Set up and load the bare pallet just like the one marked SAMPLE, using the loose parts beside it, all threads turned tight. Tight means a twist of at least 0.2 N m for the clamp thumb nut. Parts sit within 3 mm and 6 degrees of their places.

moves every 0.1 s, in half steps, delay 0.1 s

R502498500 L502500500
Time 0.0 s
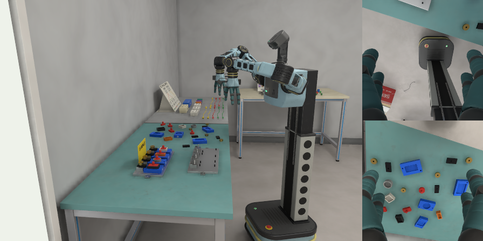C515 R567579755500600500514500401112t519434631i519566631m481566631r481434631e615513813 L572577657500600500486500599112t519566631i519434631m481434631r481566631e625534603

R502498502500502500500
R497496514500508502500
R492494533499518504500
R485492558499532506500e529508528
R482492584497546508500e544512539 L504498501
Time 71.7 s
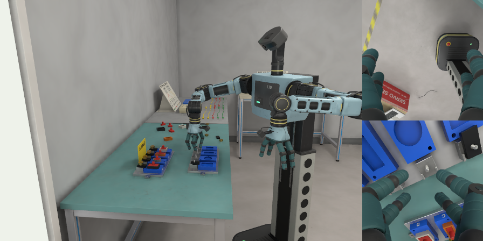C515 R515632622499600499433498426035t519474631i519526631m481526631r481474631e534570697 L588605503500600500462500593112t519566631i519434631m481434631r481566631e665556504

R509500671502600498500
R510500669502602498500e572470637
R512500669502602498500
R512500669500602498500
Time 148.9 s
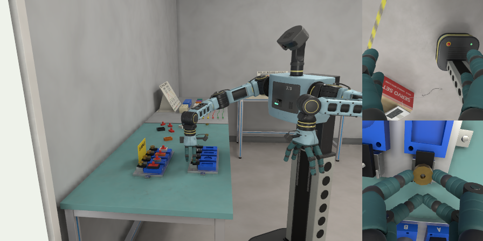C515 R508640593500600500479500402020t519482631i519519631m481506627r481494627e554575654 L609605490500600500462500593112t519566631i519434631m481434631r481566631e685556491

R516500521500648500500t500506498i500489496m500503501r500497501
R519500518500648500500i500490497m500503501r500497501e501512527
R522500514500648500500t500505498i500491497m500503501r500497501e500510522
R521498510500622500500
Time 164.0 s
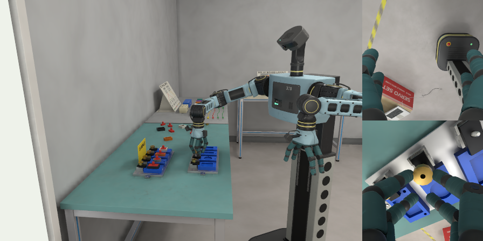C515 R520636608500600500566500575022t519482631i519519632m481513630r481485630e555578677 L609605490500600500462500593112t519566631i519434631m481434631r481566631e685556491

Rm500502500r500498500
Rt500504499i500494498m500499500r500501500
R499498504t500506498i500491497m500496498r500504498
Rt500507498i500489496m500493498r500507498
Rm500495498
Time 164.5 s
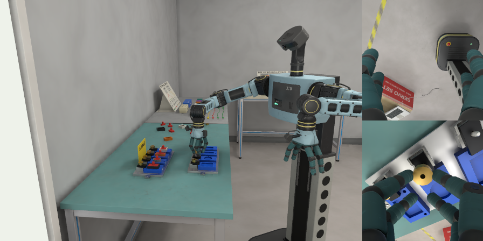C515 R520636609500600500566500575021t519482631i519519631m481512630r481486630e555578677 L609605490500600500462500593112t519566631i519434631m481434631r481566631e685556491

Rr500503499
Rt500506498i500491497m500500499r500499500
Rt500505499i500492498m500502501
Rt500504499i500493498m500503501r500497501
hold
R502502502
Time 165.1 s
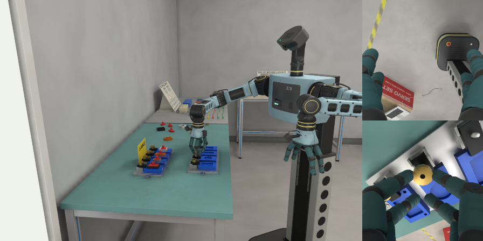C515 R519635609500600500566500575021t519482631i519519631m481511629r481488629e555578677 L609605490500600500462500593112t519566631i519434631m481434631r481566631e685556491

R502506502i500493498
R502510502
R502510502
R502510502
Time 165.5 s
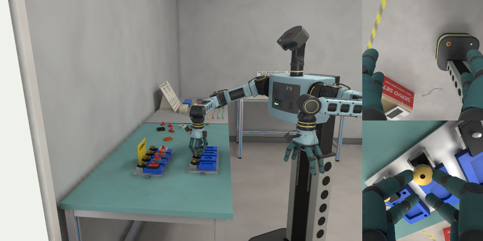C515 R519637609500600500566500575021t519482631i519519631m481511629r481488629e555579677 L609605490500600500462500593112t519566631i519434631m481434631r481566631e685556491

R502510502
R502510502
R502512502
hold
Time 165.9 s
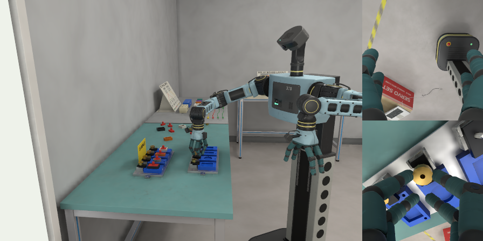C515 R519638609500600500566500575021t519482631i519519631m481511629r481488629e555579677 L609605490500600500462500593112t519566631i519434631m481434631r481566631e685556491

R502506502
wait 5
R504500501
hold
hold
hold
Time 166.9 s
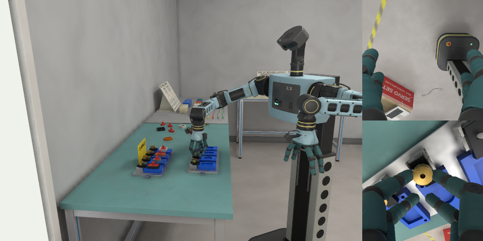C515 R519640609500600500566501575021t519482631i519519631m481511629r481488629e556580677 L609605490500600500462500593112t519566631i519434631m481434631r481566631e685556491

R497500495500548500500
R490502490500596502500
R481502490500634502500
R479500492500650502500
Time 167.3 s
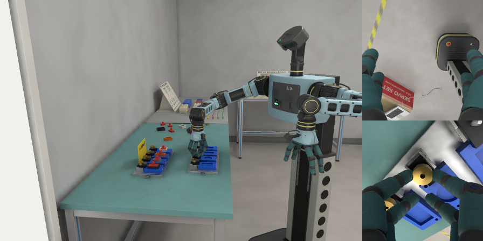C515 R518640608499600500590501545021t519482631i519519631m481511629r481488629e556581675 L609605490500600500462500593112t519566631i519434631m481434631r481566631e685556491

R476500498500658500500
R475500504498660500500t500505499i500492498m500499500e501508482
R478500510498660502500r500501500e502508488
R479500514498660502500e503508494
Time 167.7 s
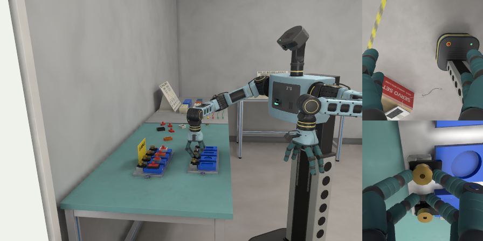C515 R514640608499600500592501460021t519481631i519518631m481511629r481488629e556583672 L609605490500600500462500593112t519566631i519434631m481434631r481566631e685556491

R484500519498660502500i500493498
R488502522498658502500t500504498i500495498m500501500r500499500
R493502525500658502500t500504499i500496499m500503501r500497501
R497500526498658500500i500497499
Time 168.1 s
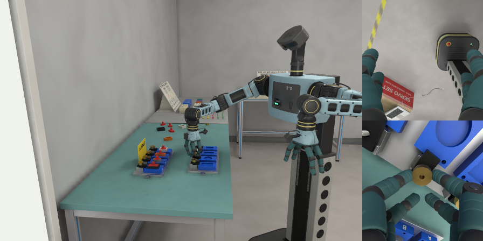C515 R511640611499600500528501404021t519481631i519518631m481511629r481487629e557585673 L609605490500600500462500593112t519566631i519434631m481434631r481566631e685556491

R503500527498660500500t500506498i500494498m500499500r500501500
R509500526498660502500t500508497i500491497m500496498r500504498
R514500525500660502500t500507498m500496499e513522517
R518500522500658500500t500507498m500497499e515522517
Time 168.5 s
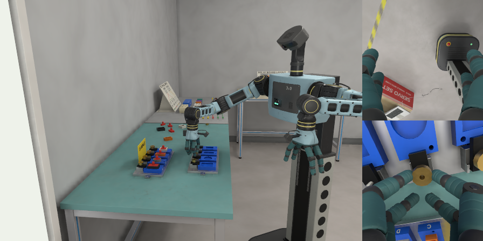C515 R512640615499600500444500417020t518482631i519518631m481510629r481489629e559589675 L609605490500600500462500593112t519566631i519434631m481434631r481566631e685556491

R523500517498658500500t500508498i500489496m500497499r500503499e516524513
R526500511498658500500
R528502505498658502500t500507498i500489497m500499500r500501500
R528502501500658502500t501506498i500490497m500501500r500499500
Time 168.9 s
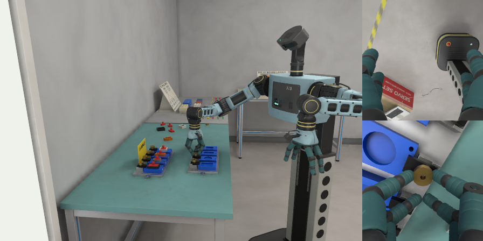C515 R515640617499600500402499479020t518483631i519519631m481508628r481491628e561592677 L609605490500600500462500593112t519566631i519434631m481434631r481566631e685556491

R527500495500658500500t501504499i500491498m500503501r500497501
R525500488498658500500i500493498m500504501r500496501
R521500484498660500500t500503500r500496502
R518500481498660502500m500503501e518530467
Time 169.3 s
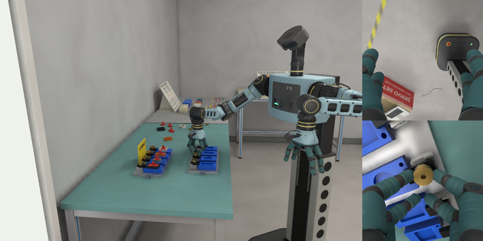C515 R519640615499600500429499570021t519482631i519520632m481511629r481488629e566599675 L609605490500600500462500593112t519566631i519434631m481434631r481566631e685556491

R512500478500658500500t500504499i500492498m500501501r500499501
R508500477500650500500t500503499m500501501
R505500483500610500500t500502499i500494498m500501501r500499500
Rm500502500r500498500
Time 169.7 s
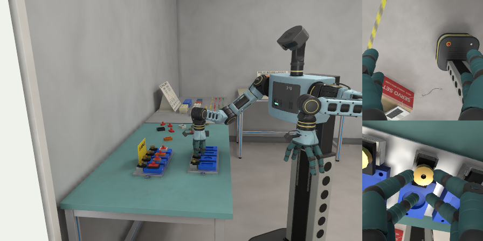C515 R521640612499600500502500600021t519482631i519520632m481512630r481487630e569603669 L609605490500600500462500593112t519566631i519434631m481434631r481566631e685556491

Ri500495499m500502501
hold
Rt500504499i500491498m500498500r500502500
Rt500505499i500489497m500495499r500504499
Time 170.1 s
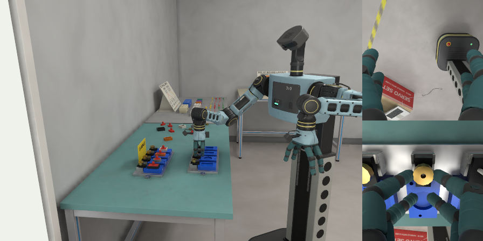C515 R521640611499600500514500599021t519482631i519520632m481514631r481485630e569604668 L609605490500600500462500593112t519566631i519434631m481434631r481566631e685556491

R502500500500500500500t500504499i500492498m500497499r500503499
Rt500501500i500498500m500501500r500499500
Rt500499500i500502500m500504501r500496501
Rt500496500i500504500m500507501r500494501
Rt500494500i500505500m500508501r500493501
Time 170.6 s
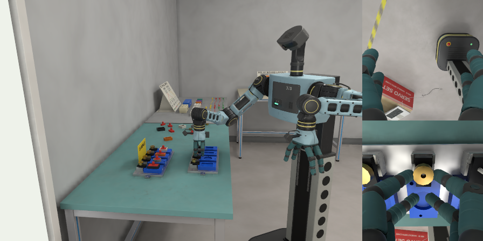C515 R521640611499600501514500599024t519482631i519521632m481513630r481486630e569604667 L609605490500600500462500593112t519566631i519434631m481434631r481566631e685556491

R502500502i500504500m500509501r500493501
Ri500501499m500507500r500494501
hold
R501498504500492500500i500499499
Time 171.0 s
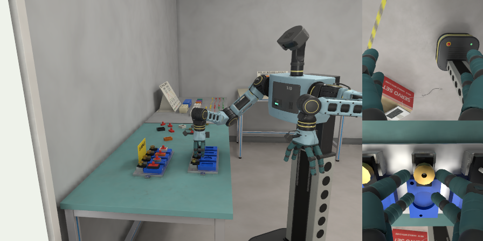C515 R521640611499600501514499599033t519476631i519525632m481521631r481479631e569604667 L609605490500600500462500593112t519566631i519434631m481434631r481566631e685556491

R500498510500452500500
R499496518500408500500r500499500
R496496524500372500500
R491498525500356500500
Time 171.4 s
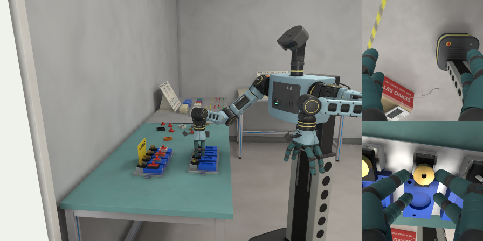C515 R521640612499600501493499600032t519476631i519524631m481523631r481477631e569603669 L609605490500600500462500593112t519566631i519434631m481434631r481566631e685556491

R487498524500350498500e475464536
R484498521500348498500e474462530
R483498517500348498500e475462524
R479500512500348498500
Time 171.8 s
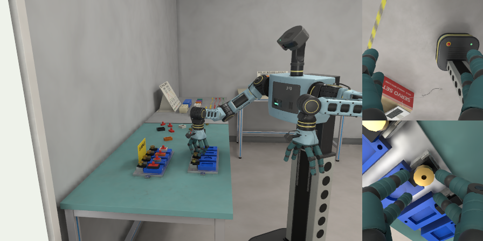C515 R519640616499600501416499555032t519476631i519524631m481523631r481477631e564596676 L609605490500600500462500593112t519566631i519434631m481434631r481566631e685556491

R479498506500348500500
R477498502500348500500
R478498496500346500500
R479500492502346500500
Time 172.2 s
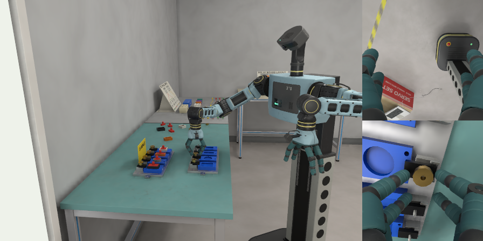C515 R515640616499600500401499484032t519476631i519524631m481523631r481477631e562592677 L609605490500600500462500593112t519566631i519434631m481434631r481566631e685556491

R482500489502346500500
R487498483502348500500
R491498480500348500500
R496498479500348498500
